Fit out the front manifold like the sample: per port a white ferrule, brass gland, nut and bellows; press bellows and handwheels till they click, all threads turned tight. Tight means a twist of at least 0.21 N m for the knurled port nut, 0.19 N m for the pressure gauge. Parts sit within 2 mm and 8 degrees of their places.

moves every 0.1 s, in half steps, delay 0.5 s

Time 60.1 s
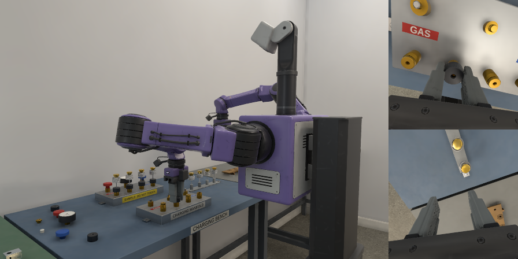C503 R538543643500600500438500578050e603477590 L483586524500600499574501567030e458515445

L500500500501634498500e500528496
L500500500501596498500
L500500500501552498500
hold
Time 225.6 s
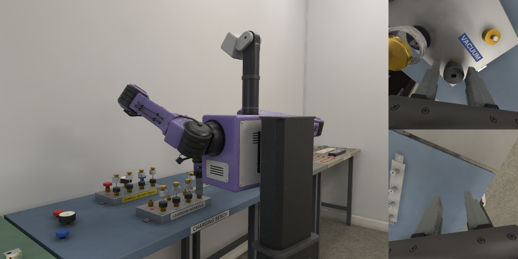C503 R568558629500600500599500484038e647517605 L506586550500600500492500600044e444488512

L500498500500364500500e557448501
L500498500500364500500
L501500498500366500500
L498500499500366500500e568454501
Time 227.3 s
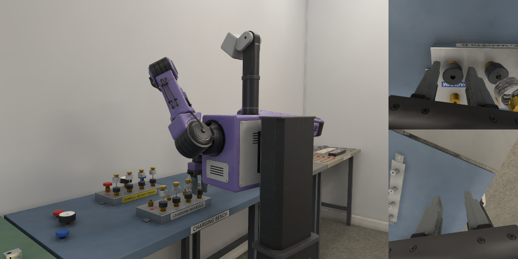C503 R568558629500600500599500484038e647517605 L506586550500600500423500437044e472464512

L500500500500588500500e446532499
L500500500500620500500
L500500500500634500500e425552499
L502500501500638500500
L502500501500638500500e432558499
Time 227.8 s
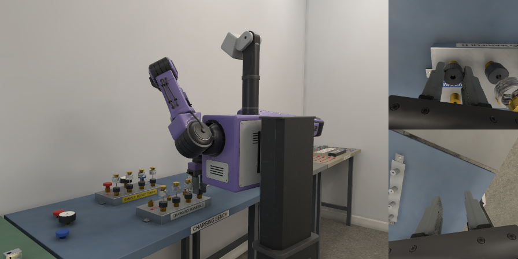C503 R569558629500600500599500484038e647517605 L506586550500600500421500439031e471464513

L502500501500640500500
L502500501500640500500e443558497
L503500499500640500500
L504500500500640500500e453558499
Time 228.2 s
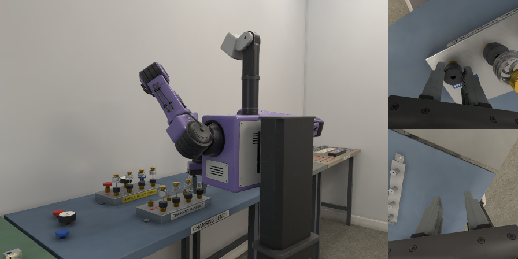C503 R568558629500600500599500484038e647518605 L505586550500600500400500491031e462470512

L504500500501640498500
L504500500501640498500
L506500499501640498500e466552494
L504500498501640498500
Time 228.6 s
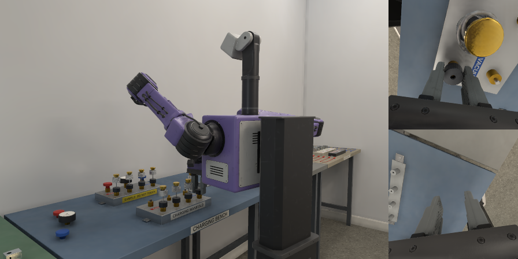C503 R568558629500600500599500484038e647518605 L505586550500600500424500565031e452479512

L504500498501640498500e471554493
L504500498501638498500
L504500498501640498500e475552494
L505500496501640498500
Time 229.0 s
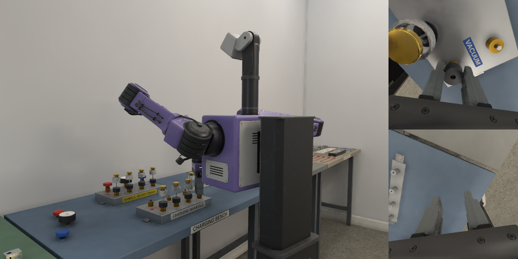C503 R568558629500600500599500484038e647517605 L505586550500600500494500600031e445488512

L503500495501640498500e479550491
L503500495501640498500e482548491
L503500495501640498500e482552491
L500500496500640500500
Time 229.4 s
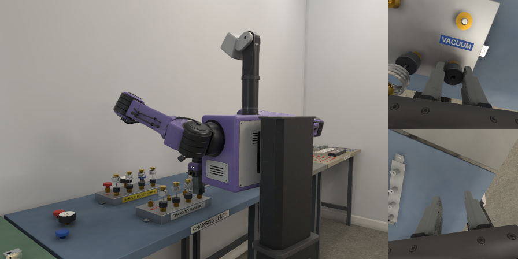C503 R568558629500600500599500484038e648518605 L505586551499600500568500573031e440496511

L500500496500640500500e487548494
L500500496500640500500
L500500496500640500500e490546494
L500500496500632500500
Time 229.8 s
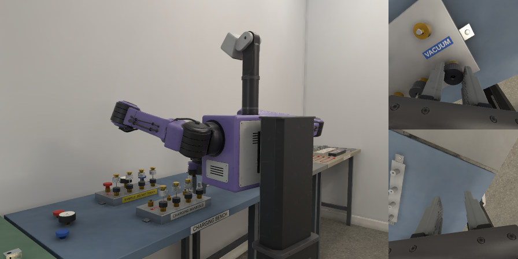C503 R569558629500600500599500484038e648518605 L505586551500600500600500492031e436505510

L499500497500594500500
L499498497500552500500
hold
hold
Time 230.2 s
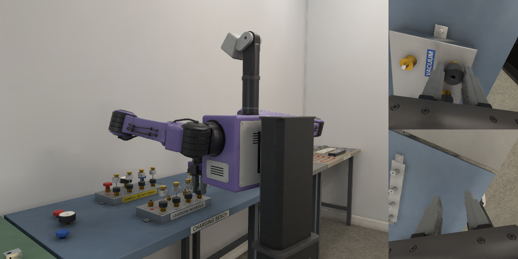C503 R569558629500600500599500484038e648518605 L506586551500600500571500429031e435511510

hold
hold
L499498497500500500513
hold
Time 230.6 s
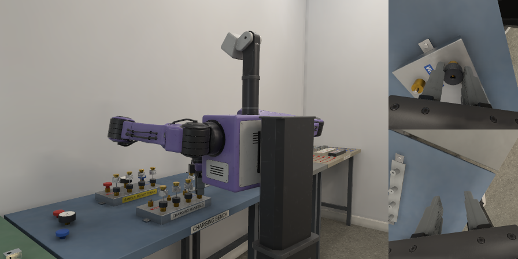C503 R569558629500600500599500484038e647517605 L506586551500600500519500402031e434516509

hold
hold
L500500500500476500500
L500500500500434500500e502486501
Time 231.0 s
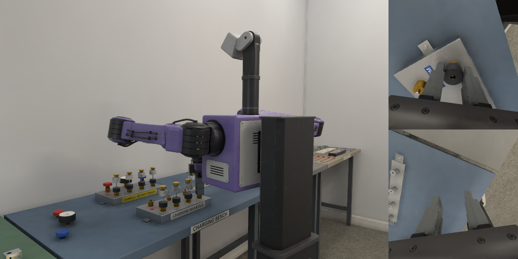C503 R569558629500600500599500484038e647517605 L506586551500600500516500401031e434516509

L500500500500396500500
L500500500498374499500e505468503
L500500500498368499500
L500500500500366500500e508464505
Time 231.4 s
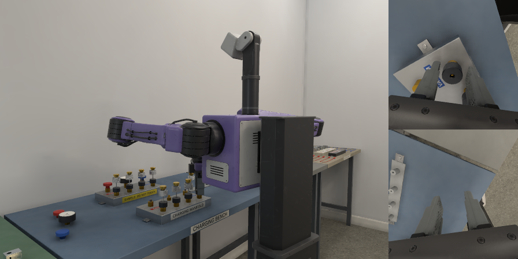C503 R568558629500600500599500484038e647517605 L506586550500600500516500401044e434516509

L500500500500364500500
L500500500500364500500
L500500500500364500500e514456504
L500500500500364500500
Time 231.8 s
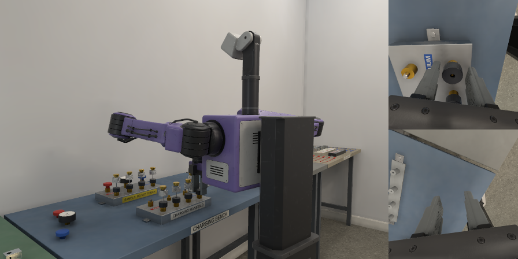C503 R568558629500600500599500484038e647517605 L506586550500600500567500426044e435512509

L500498500500364500500e517458504
L498498499500364500500
L498498499498364499500e519458503
L500500500498366499500
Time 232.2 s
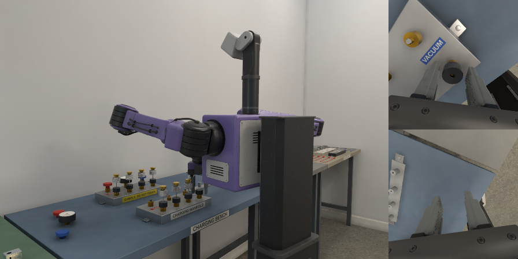C503 R568558629500600500599500484038e648517605 L506586550500600500600500505044e437503510

L500500500498366499500e525456506
L500500500500364500500
L500500500500364500500e530452505
L501500498500364500500
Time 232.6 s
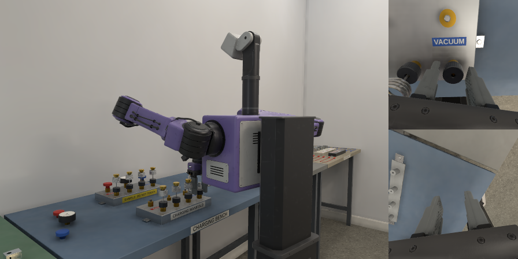C503 R568558629500600500599500484038e647518605 L506586550500600501574500567044e439498511

L500500500498364499500e536454504
L500500500498364499500
L500500500500364500500e543452504
L500498500500366500500
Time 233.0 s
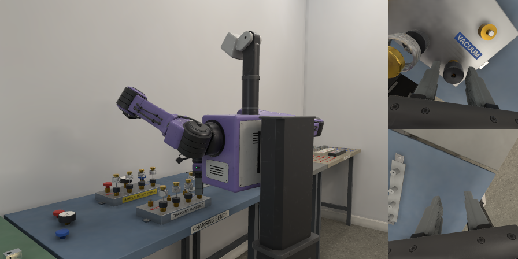C503 R568558629500600500599500484038e647517605 L506586550500600500505500600044e443490512

L500498500500366500500
L498498499498366499500e556450502
L500500500498364499500
L500500500498364499500e563454502
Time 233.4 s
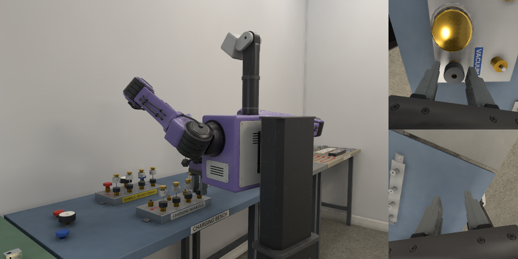C503 R568558629500600500599500484038e647518605 L506586550500600500426500567044e451479512

L500500500500388500500
L500500500500430500500
hold
L498500499
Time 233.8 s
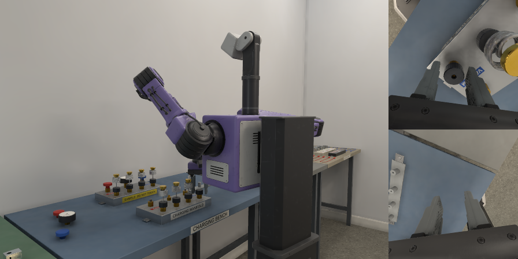C503 R568558629500600500599500484038e647517605 L506586550500600500400500505044e458473513

hold
hold
L500500500500500500460
L500500500500500500460
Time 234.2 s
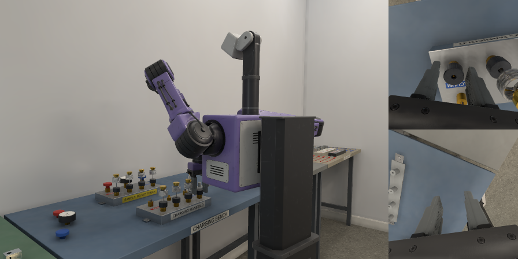C503 R569558629500600500599500484038e647517605 L506586550500600500414500449044e468466513

L500500500500500500467
hold
L500500500500508500500
L500500500500544500500e472518499
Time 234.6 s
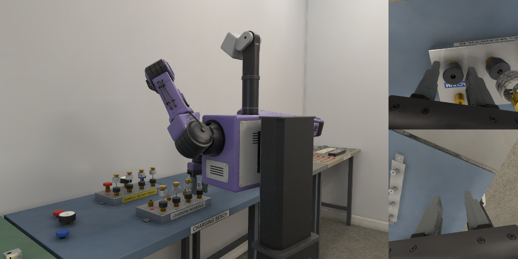C503 R568558629500600500599500484038e647517605 L505586550500600500415500447044e469466513

L500500500500586500500
L500500500500618500500e435546498
L500500500500630500500
L502500501500634500500e435554498
L502500501500636500500
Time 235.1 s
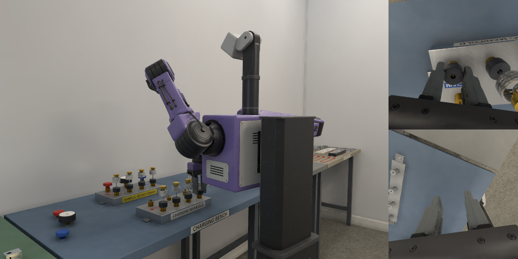C503 R568558629500600500599500484038e647517605 L505586550500600500415500448031e468466513

L503500499501636498500e443558497
L503500499501636498500
L503500499501636498500e453556496
L503500499500636500500
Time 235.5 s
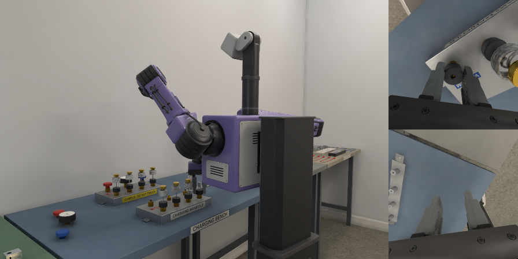C503 R568558629500600500599500484038e647518605 L505586550500600500400500502031e460472513

L503500499500636500500e460556496
L503500499500636500500
L504500498501636498500
L504500498501636498500e471552493
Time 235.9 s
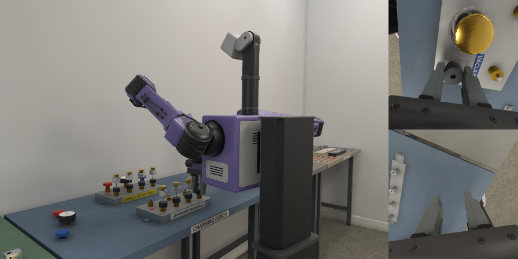C503 R568558629500600500599500484038e647518605 L505586550499600500431500572031e450481512

L504500498501636498500
L504500498500636500500e474554495
L504500498500636500500
L502500497500636500500
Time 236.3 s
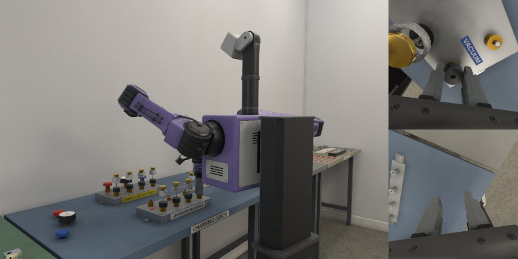C503 R568558629500600500599500484038e648518605 L505586550499600500512500599031e443491512

L502500497500636500500e483546494
L502500497500636500500
L502500497500636500500e486548496
L502500497500636500500
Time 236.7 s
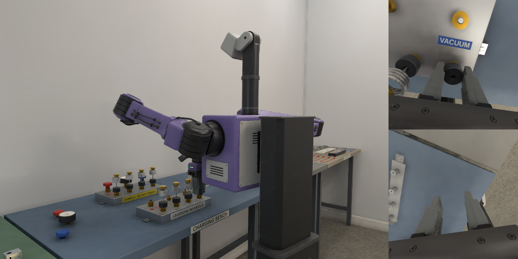C503 R568558629500600500599500484038e648517605 L505586551499600500573500569031e440497511

L500500496500636500500e488544492
L500500496500636500500
L500500496500638500500e491544492
L499500497500630500500
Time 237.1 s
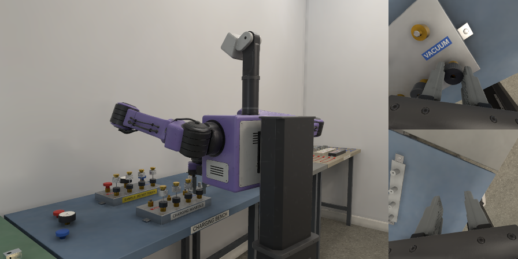C503 R569558629500600500599500484038e648518605 L505586551500600500600500497031e437505510

L499500497500592500500
L499500497500550500500
hold
hold
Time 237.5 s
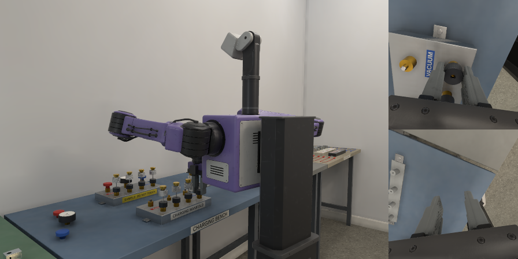C503 R569558629500600500599500484038e648518605 L506586551500600500569500428031e435512509

hold
hold
L499500497500500500513
hold
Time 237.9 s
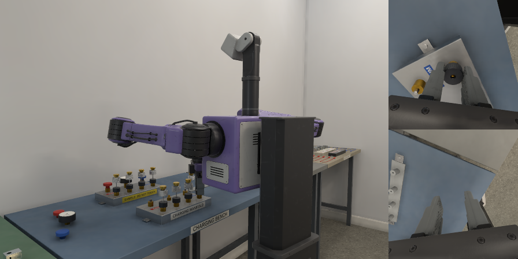C503 R569558629500600500599500484038e647518605 L506586550500600500516500401031e434517509

hold
hold
L500500500500476500500
L500500500500434500500e502484501
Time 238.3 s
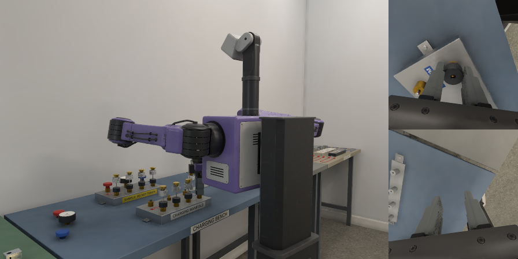C503 R569558629500600500599500484038e647518605 L506586550500600500515500401031e434517509

L500500500500396500500
L500500500500374500500e506466506
L500498500500368500500
L500498500500364500500e508462505
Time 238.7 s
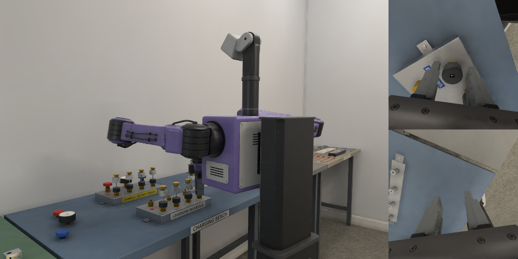C503 R568558629500600500599500484038e647518605 L506586550500600500515500401044e434517509

L500500500500364500500
L500500500498364499500
L500500500498364499500e512456503
L500498500500364500500
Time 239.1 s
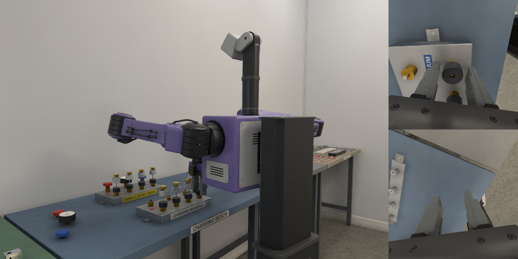C503 R568558629500600500599500484038e647518605 L506586550500600500566500425044e435513509

L500500500500366500500e516460505
L500500500500366500500
L500500500500364500500e518460505
L500500500500364500500
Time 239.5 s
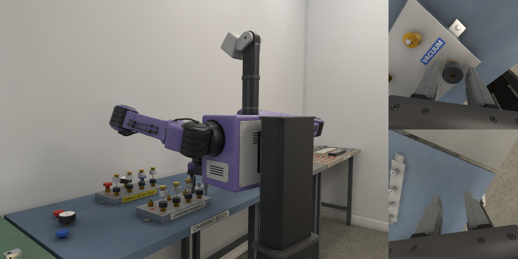C503 R568558629500600500599500484038e648517605 L506586550500600500600500494044e436506510

L501500498498364499500e523458505
L500498500498364499500
L500498500498364499500e527454506
L498500499500364500500
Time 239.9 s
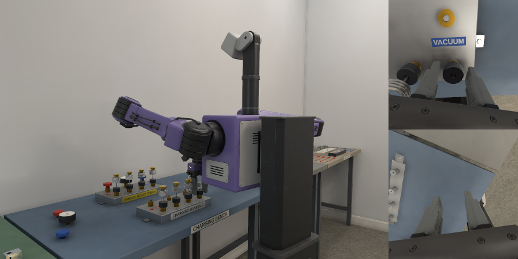C503 R568558629500600500599500484038e647517605 L506586550500600500575500566044e439499511

L500500500500366500500e534452506
L500500500500366500500
L500500500498364499500e541452503
L500500500498364499500
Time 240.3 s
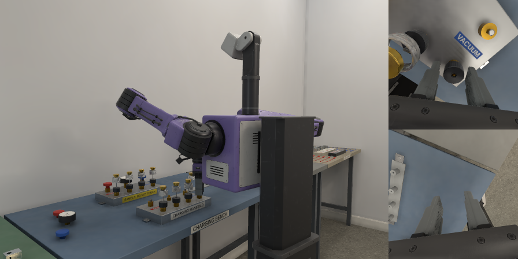C503 R568558629500600500599500484038e647517605 L506586550500600500506500600044e443491512

L500500500498364499500e548452503
L500498500500366500500
L498498499500388500500e547460501
L500500500500430500500
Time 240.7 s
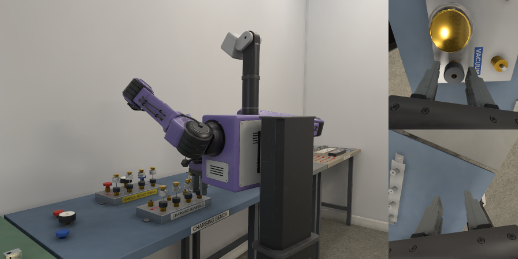C503 R568558629500600500599500484038e647517605 L506586550500600500434500575044e449483513

hold
L500500500
hold
hold
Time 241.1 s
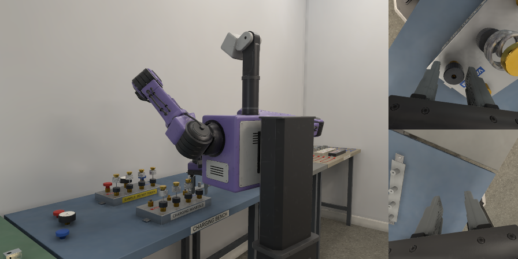C503 R568558629500600500599500484038e647517605 L506586550500600500400500499044e459472513

L500500500500500500460
L500500500500500500460
L500500500500500500461
hold
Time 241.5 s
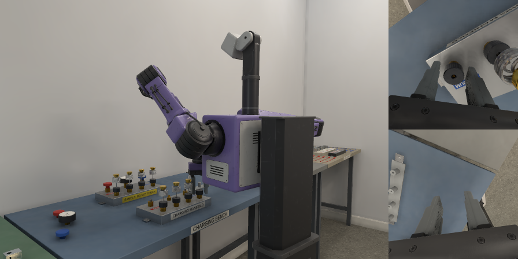C503 R568558629500600500599500484038e647517605 L506586550500600500401500485044e461471513

L503500499500508500500
L503500499500546500500
L503500499500590500500e456536498
L503500499500622500500
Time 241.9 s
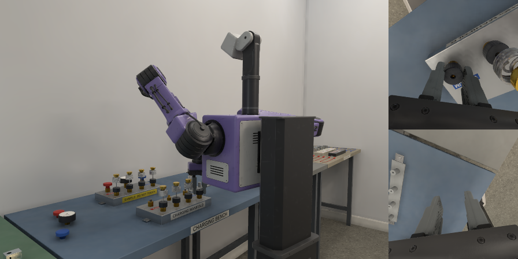C503 R568558629500600500599500484038e647517605 L505586550500600500401500485031e461471513

L503500499500638500500e440558497
L503500499500642500500
L503500499500644500500e448560495
L503500499501644498500
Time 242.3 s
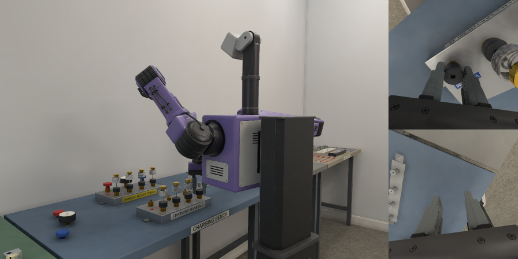C503 R568558629500600500599500484038e647517605 L505586550500600500400500498031e460471513

L503500499501644498500e457558494
L503500499501644498500
L503500499500644500500e464558496
L504500498500644500500
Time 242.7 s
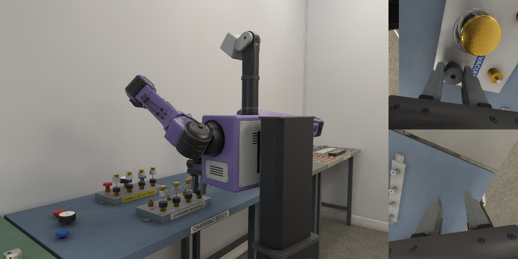C503 R568558629500600500599500484038e647518605 L505586550499600500434500576031e449482513

L504500498500644500500
L504500498500644500500e475550494
L504500498500644500500
L502500497500644500500e478552493
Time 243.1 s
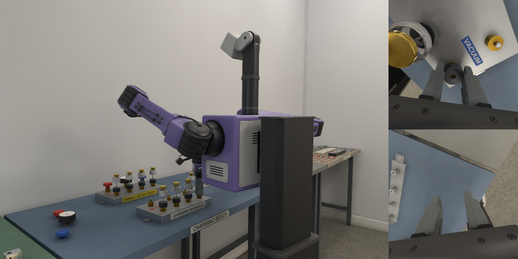C503 R568558629500600500599500484038e647517605 L505586550500600500501500600031e444489512

L502500497500644500500
L502500497500644500500e481550493
L502500497500640500500
L502500497500620500500
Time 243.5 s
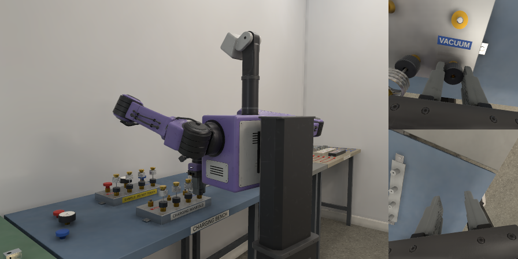C503 R568558629500600500599500484038e648518605 L505587551499600500574500568031e440497511

L502500497500596500500e490530494
L500500496500570500500
L501500498498554499500
L501500498498540499500
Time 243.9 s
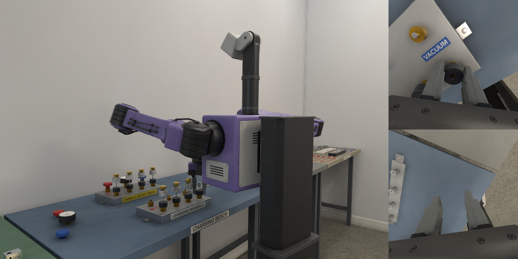C503 R568558629500600500599500484038e648517605 L505587551500600501600500492031e437505510

L501500498500532500500
L501500498500526500500
L501500498500522500500
hold
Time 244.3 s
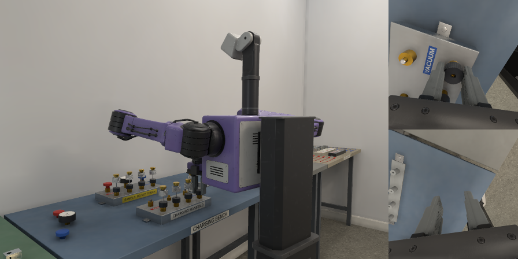C503 R568558629500600500599500484038e647518605 L505587550500600501580500440030e435511509

hold
hold
hold
L503500499500504500516
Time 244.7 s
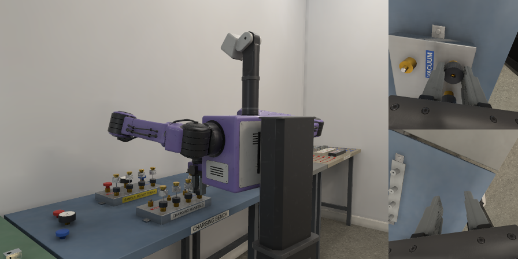C503 R568558629500600500599500484038e647518605 L505587550500600500571500430030e435511509

hold
hold
hold
hold
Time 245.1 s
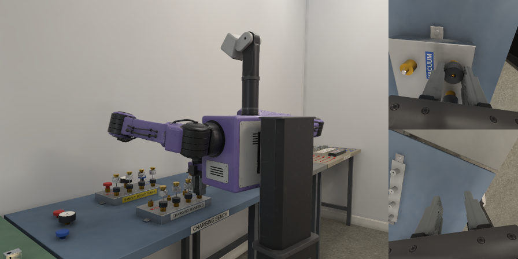C503 R568558629500600500599500484038e647518605 L505587550500600500568500427030e435512509

hold
L500486500e496496495
L500460500e498482492
L499432509500492500500e500458488
L498412522500476500500e510444495
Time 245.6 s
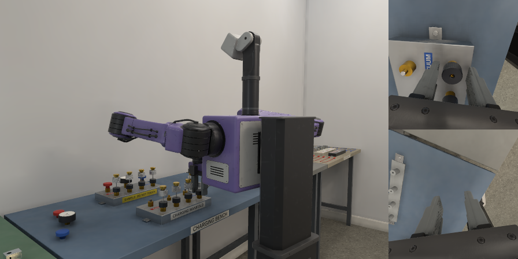C503 R568558629500600500599500484038e647518605 L506587550500600500567500426046e435512510

L495414549500464500500
L493430574498456499500
L491450596498454499500
L490462608500454500500
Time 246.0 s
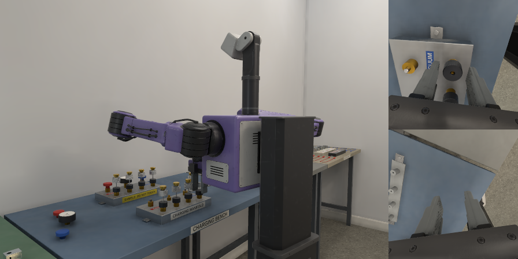C503 R568558629500600500599500484038e647518605 L506581551500600500568500426046e435509509

L490470612500454500500
L490472612500454500500e542484553
L487472613502452501500e544490554
L487472613502452501500e548490555
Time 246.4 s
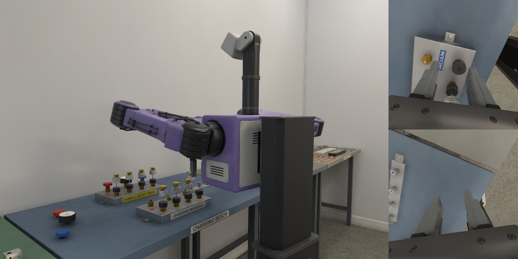C503 R569558629500600500599500484038e647517605 L505570559500600500581500441046e437502509

L487474613502454501500
L489474614502454501500
L489474614503454499500
L489474614503454499500
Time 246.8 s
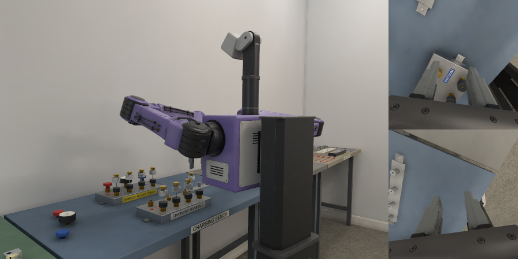C503 R569558629500600500599500484038e647518605 L503564580500600499595500468046e446497520

L489476609502454501500
L488480604502452501500
L490490586502452501500
L493506562502454501500
